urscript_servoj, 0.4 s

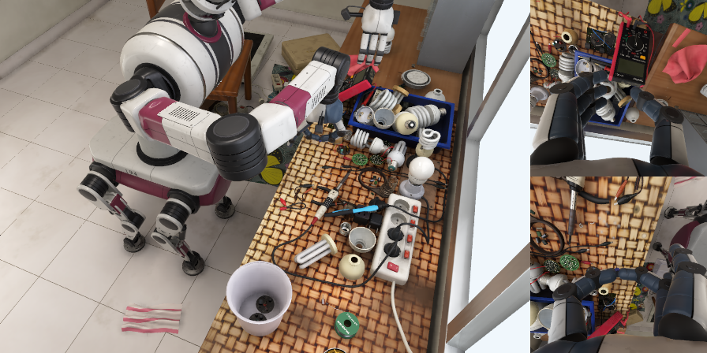R joints 143 24 86 104 105 88 67, 605 -48 95, 0 1 -100, -98 -21 -1, 2, tips 0 -12 129, 23 77 145, 0 7 130, -23 78 145. L joints 150 42 92 93 -72 -106 -25, 657 223 208, 0 0 -100, -19 98 0, 34, tips 0 27 145, 23 -25 146, 0 -25 146, -23 -25 146. Torso joints 17. Camera 750 -806 844, -24 60 -76, 93 37 0
servoj([2.4999, 0.4235, 1.4967, 1.8191, 1.8270, 1.5444, 1.1750]) # right
rq_move(252) # right
set_thumb([0.000, -0.012, 0.129]) # right
set_index([0.023, 0.077, 0.145]) # right
set_middle([0.000, 0.007, 0.130]) # right
set_ring([-0.023, 0.078, 0.145]) # right
servoj([2.6161, 0.7351, 1.6010, 1.6235, -1.2486, -1.8518, -0.4367]) # left
rq_move(187) # left
set_thumb([0.000, 0.027, 0.145]) # left
set_index([0.023, -0.025, 0.146]) # left
set_middle([0.000, -0.025, 0.146]) # left
set_ring([-0.023, -0.025, 0.146]) # left
set_torso([0.017])

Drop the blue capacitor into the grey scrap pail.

servoj([2.5097, 0.5875, 1.5228, 1.8838, 1.8381, 1.6068, 0.7892]) # right
rq_move(255) # right
set_thumb([0.000, -0.008, 0.127]) # right
set_index([0.023, 0.078, 0.145]) # right
set_middle([0.000, 0.002, 0.127]) # right
servoj([2.6070, 0.6483, 1.5856, 1.5809, -1.2471, -1.8196, -0.5625]) # left
rq_move(186) # left
set_index([0.023, -0.025, 0.147]) # left
set_middle([0.000, -0.025, 0.147]) # left
set_ring([-0.023, -0.025, 0.147]) # left
set_torso([0.018])
